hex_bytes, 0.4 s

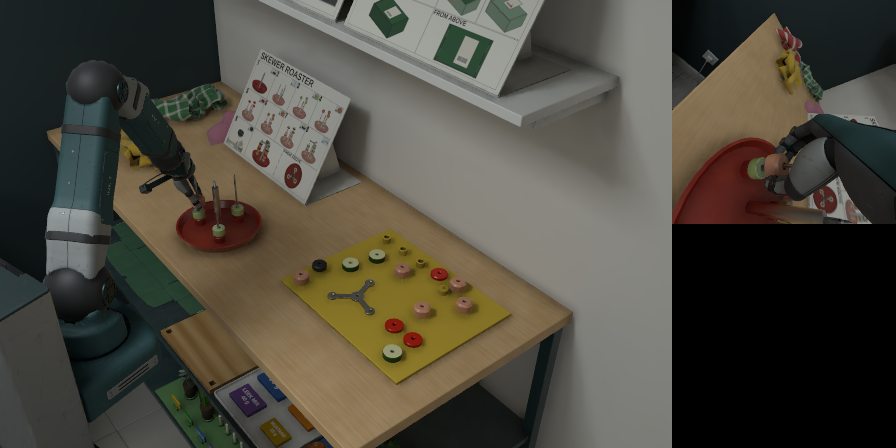R -344 1000 1540, 33 94 9, -26 0 97, 29, tips 15 25 124, 24 69 125, 7 68 126. Base. Camera 1081, 0 57 82, 100 0 0

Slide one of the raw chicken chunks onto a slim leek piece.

82B7F5877800800800A4E7FF77E80F8048467FE80785180D800800800
